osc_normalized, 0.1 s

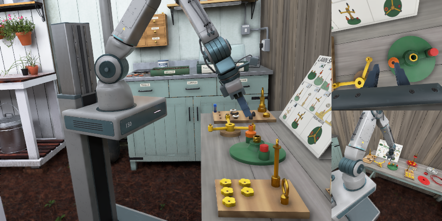R 575 63 122, 35 24 -91, 36 -93 -10, 34. Base. Camera 810 -814 365, -52 82 -25, 85 52 -7

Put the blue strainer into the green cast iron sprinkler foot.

[-0.093, 0.116, 0.007, 0.029, -0.085, 0.114, 0.44, 0.000, 0.000, 0.000]
